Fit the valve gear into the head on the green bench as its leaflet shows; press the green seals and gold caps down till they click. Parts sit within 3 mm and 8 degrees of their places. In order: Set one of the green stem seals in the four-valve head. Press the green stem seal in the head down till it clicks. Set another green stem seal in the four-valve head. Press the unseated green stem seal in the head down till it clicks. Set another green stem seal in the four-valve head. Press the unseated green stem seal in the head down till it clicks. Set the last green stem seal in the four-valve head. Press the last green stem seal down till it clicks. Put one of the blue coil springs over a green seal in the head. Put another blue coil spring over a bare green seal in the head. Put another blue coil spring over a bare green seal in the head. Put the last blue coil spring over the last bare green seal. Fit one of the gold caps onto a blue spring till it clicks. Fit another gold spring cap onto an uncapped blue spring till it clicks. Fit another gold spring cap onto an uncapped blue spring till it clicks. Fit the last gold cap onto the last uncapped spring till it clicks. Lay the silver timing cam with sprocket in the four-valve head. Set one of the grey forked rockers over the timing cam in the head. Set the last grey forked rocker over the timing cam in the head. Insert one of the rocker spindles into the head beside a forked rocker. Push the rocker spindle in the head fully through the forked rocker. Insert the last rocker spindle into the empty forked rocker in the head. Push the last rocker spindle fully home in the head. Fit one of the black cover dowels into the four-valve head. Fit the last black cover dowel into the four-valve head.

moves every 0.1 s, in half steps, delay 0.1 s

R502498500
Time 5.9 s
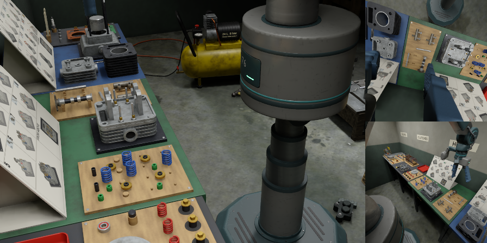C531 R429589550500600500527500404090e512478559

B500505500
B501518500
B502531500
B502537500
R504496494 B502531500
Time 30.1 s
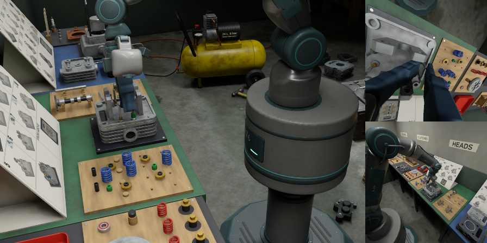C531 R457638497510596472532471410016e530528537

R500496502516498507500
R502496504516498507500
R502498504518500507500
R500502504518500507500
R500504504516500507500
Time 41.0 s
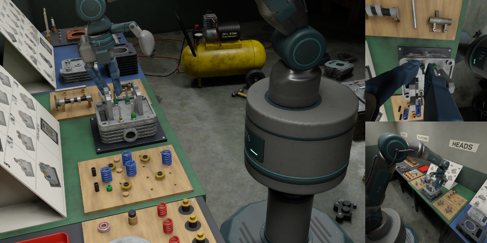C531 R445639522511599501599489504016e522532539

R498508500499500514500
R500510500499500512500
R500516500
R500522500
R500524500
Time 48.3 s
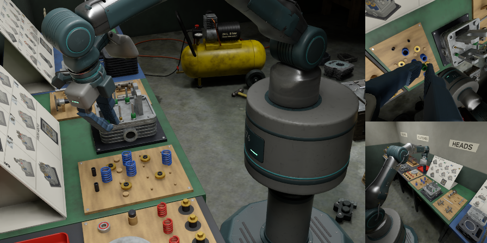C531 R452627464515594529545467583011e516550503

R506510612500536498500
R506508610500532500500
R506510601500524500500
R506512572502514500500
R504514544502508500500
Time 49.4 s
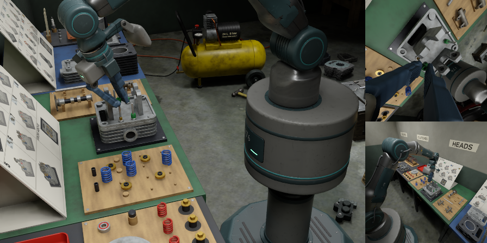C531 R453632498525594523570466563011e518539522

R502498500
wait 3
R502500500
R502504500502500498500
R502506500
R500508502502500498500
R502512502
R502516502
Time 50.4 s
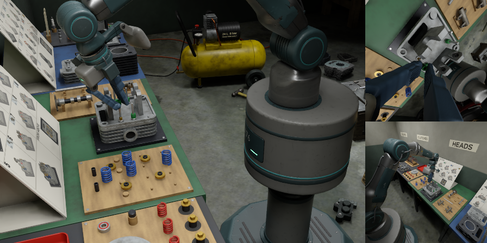C531 R453634498526593525569464563011e517540521

R502516502
R502514502500500500510
R502508502500500500505
hold
hold
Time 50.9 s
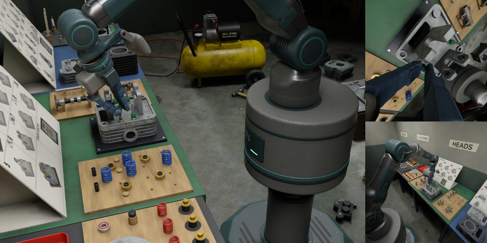C531 R453638498526593525569464562012e515541521

hold
hold
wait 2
R500498500496500506500
R500498500491500510500
R500498500487500513500
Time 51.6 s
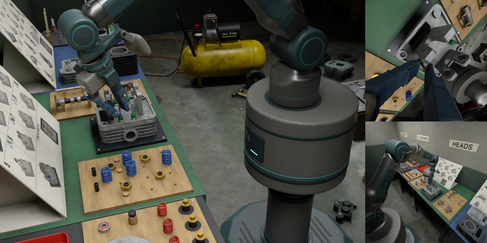C531 R453638498525594524570465563016e516541521

R500498500487500513500
R500498500487500513500
R500498500487500513500
R498498498487500515500
R500500498487500515500
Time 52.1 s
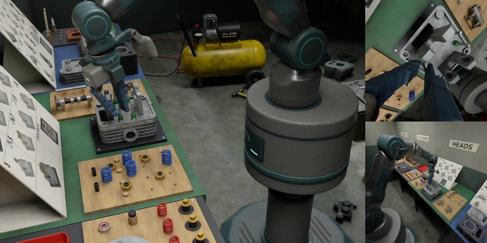C531 R453639497514598513573481566016e522535526

R500502498487500513500
R498504500489500513500
R498508500489500511500
R500510500491500510500
R500516500
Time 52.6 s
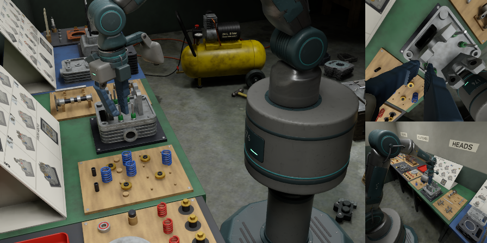C531 R452640497502600502574497567016e528530529

R500522498
R502524500
R502532500
R500534498
hold
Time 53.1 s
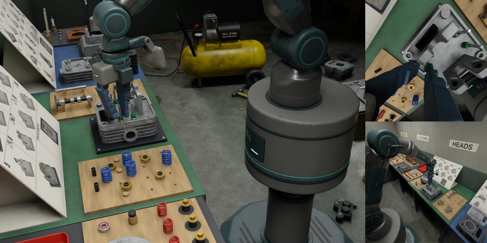C531 R452642497499600500574501567016e528530529

hold
R502514500
R502492500
R504462502
R506432498498502502516
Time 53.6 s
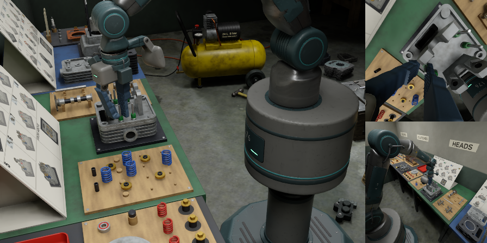C531 R452641497500600501574499567016e528530529

R514428473498510502500
R519452447500520500500
R520494433500528498500
R518526433500534500500
R520542435500536500500
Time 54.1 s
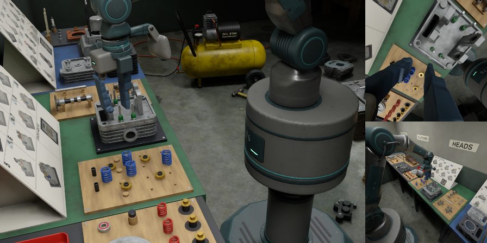C531 R455632486500600500584500554032e533528528

R520544435498536500500
R518548437498534500500
R515552443498530500500
R512548461498520500500
R507536480
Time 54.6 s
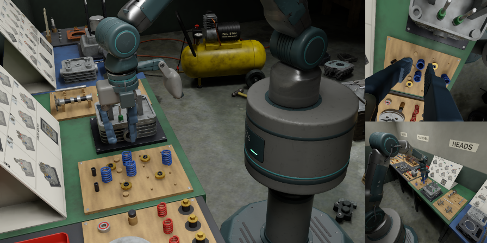C531 R460645469500600500596500526032e529533518

R504518494
R502504500500500500500
hold
hold
R502508502
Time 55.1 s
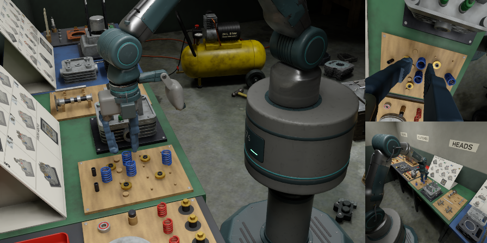C531 R460649467500600500597500524032e527535515

R502518502
R500526502
R500526502
R500520502
R500512502
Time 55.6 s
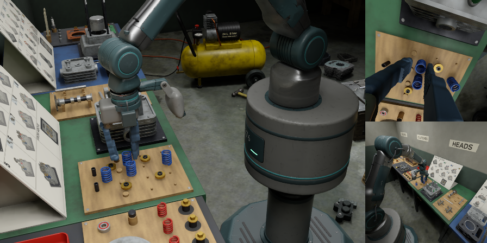C531 R460655467500600500597500525032e525537514

R500504502
hold
hold
R502498502498500500486
hold
hold
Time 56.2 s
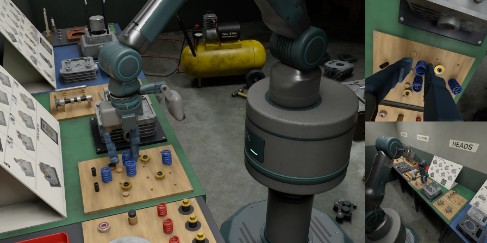C531 R460656467500600500597500525032e524538514

hold
hold
hold
R500496502500500502492
hold
R502496502500500500500
